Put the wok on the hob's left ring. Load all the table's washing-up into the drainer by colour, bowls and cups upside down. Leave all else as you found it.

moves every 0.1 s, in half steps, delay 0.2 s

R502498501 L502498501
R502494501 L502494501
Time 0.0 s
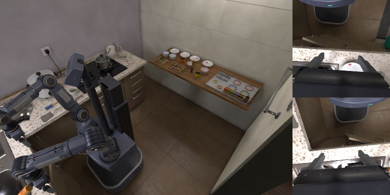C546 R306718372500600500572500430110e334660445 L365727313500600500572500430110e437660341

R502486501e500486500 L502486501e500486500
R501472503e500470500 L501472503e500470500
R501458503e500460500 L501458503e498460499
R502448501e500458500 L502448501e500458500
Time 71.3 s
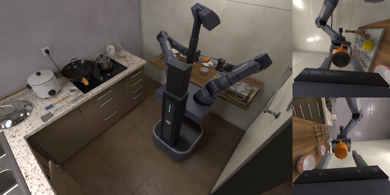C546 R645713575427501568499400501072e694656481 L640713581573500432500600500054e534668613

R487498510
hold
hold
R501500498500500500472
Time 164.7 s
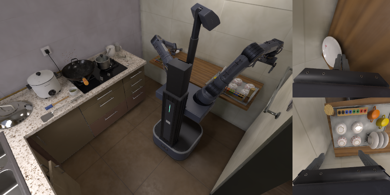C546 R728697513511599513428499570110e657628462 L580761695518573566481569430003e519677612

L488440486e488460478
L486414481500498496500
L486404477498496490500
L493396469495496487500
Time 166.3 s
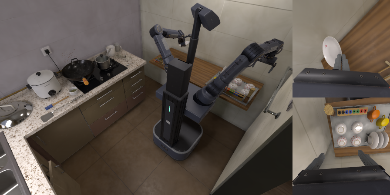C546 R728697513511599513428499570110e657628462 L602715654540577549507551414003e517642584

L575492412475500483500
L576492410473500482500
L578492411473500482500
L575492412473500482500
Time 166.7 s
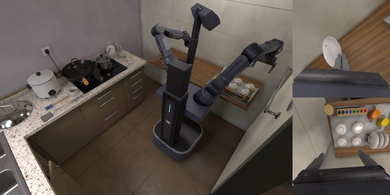C546 R728697513511599513428499570110e657628462 L619713635550579536513534407003e521641585

L576490410469500481500
L575490412469498481500
L575490412467498480500
L572490415466498482500
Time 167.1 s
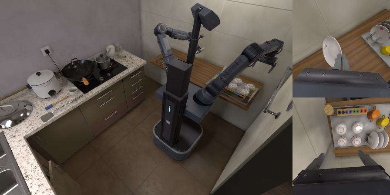C546 R728697513511599513428499570110e657627462 L635712616560577519517511402003e527643590

L569490418468500484500
L567492422468500484500
L566496425466498484500
L566500425466496484500
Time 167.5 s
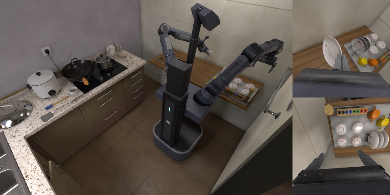C546 R728697513512599513428499570110e657627462 L652710597570572501518484403003e536646597

L562502428468496484500
L557506435468498484500
L553508446471498486500
L544510457482498492500
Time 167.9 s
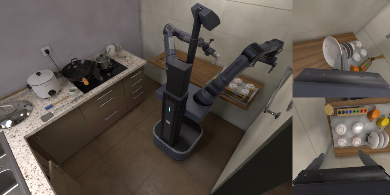C546 R728697513512599513428499570110e657627462 L666710581578562486517458411003e548649602

L534510464491498496500
L517506479
hold
hold
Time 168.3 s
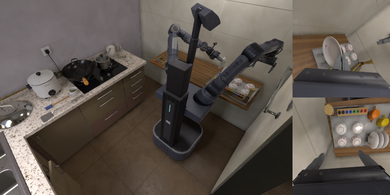C546 R728697513511599513428499570110e657627462 L676713571581554478515444419003e559649602

hold
L498498499
hold
L499506497501500498500
L499522497500502496500
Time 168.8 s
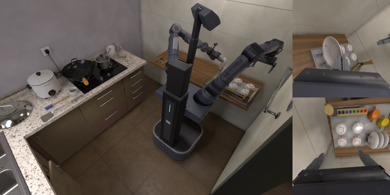C546 R728697513511599513428499570110e657627462 L677713570582553478515444419003e560648601

L499536497
L498546499
L498550499
L498550499
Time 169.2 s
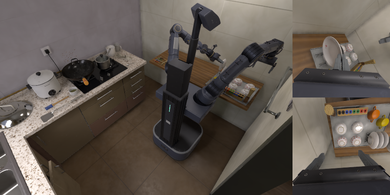C546 R728697513511599513428499570110e657627462 L677718570582552477513443419003e563649601

L498548499
L498542499
L498532499
L498524499
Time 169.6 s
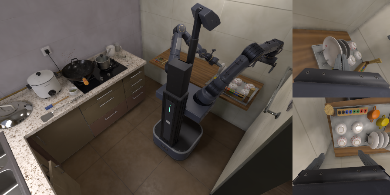C546 R728697513511599513428499570110e657627462 L677729570582552477513443419003e570649599

L498514499
hold
hold
R481496483503498497460 L498502499500500500513
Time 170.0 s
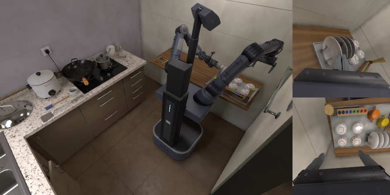C546 R728697513511599513428499570110e657627462 L677734570582552477513443419003e575650599

R463492465507494494460 L493498501
R449488451509492493460 L474488506
R442488446510492491500 L453472513498498499500
R436488439512492492500 L446468516489488500500
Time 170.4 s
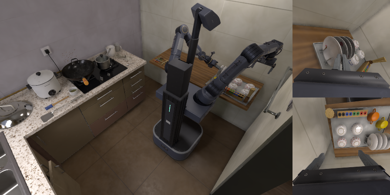C546 R725697510513598516427499568110e653626457 L677735570583552477513443419013e574649599

R432488435513490490460 L447472519480480501506
R432488435513490490460 L449476520476476501500
R433488438512490492470 L445478523473476502500
R434488436512490492500 L444482526472476504500e426498502
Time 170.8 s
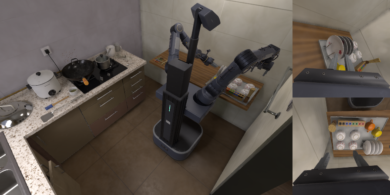C546 R711694497519595525422498563070e635627440 L666729574584550480520437424022e561646598

R432486435512490492500 L441486528472476506500e422504500
R432486435512490492500 L440488529473476508500e418508499
R433488438510490491500 L442490530475476509500e415516502
R438490442510492491500 L441494534474476511500
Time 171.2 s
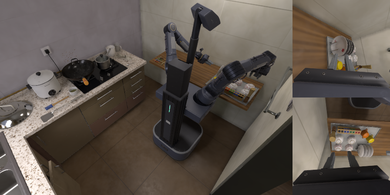C546 R697692483523590536418498557040e615635424 L654725579586549486534425444022e546645598

R447490450509492493500 L439498533473478513500
R458492461507494494500 L437500537475476513500
R467494469506496496500 L437498537476476516500
R483496482 L441500534476478516500
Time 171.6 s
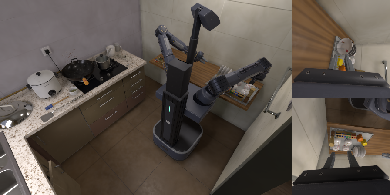C546 R684689471526585545414500551040e597650414 L641724586583554491549419467022e526651599

R496498494500498500500 L437500537475478518500
L438500535477480519500
L438500535478480521500
L438502535479478524500
